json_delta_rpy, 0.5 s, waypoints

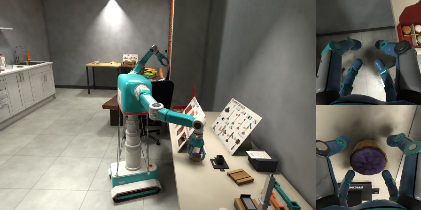R 227 -813 32, 1 0 -100, 91 42 1, 77, tips 0 -45 123, 45 0 123, 0 45 123, -45 0 123. L 432 291 437, 63 -30 -71, 16 -85 50, 35, tips 0 24 123, 24 0 123, 0 -24 123, -24 0 123. Base. Camera -332 -1709 700, 30 90 -32, 95 -31 3

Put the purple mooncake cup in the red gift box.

{"right": {"position": {"x": 0.4, "y": 0.0, "z": -3.6}, "rotation": {"roll": -0.1, "pitch": 0.0, "yaw": 0.0}, "grip": 0.52, "thumb": {"thumb_x": 0.0, "thumb_y": 6.4, "thumb_z": 0.0}, "index": {"index_x": -6.3, "index_y": 0.0, "index_z": 0.0}, "middle": {"middle_x": 0.0, "middle_y": -6.3, "middle_z": 0.0}, "ring": {"ring_x": 6.1, "ring_y": 0.0, "ring_z": 0.0}}, "left": {"position": {"x": -0.3, "y": 0.2, "z": 0.1}, "thumb": {"thumb_x": 0.0, "thumb_y": -0.3, "thumb_z": 0.2}, "index": {"index_x": 0.3, "index_y": 0.0, "index_z": 0.1}, "middle": {"middle_x": 0.0, "middle_y": 0.1, "middle_z": 0.0}, "ring": {"ring_x": -0.3, "ring_y": 0.0, "ring_z": 0.1}}, "base": {"forward": 0.1, "left": 0.0, "turn_left": 0.0}}
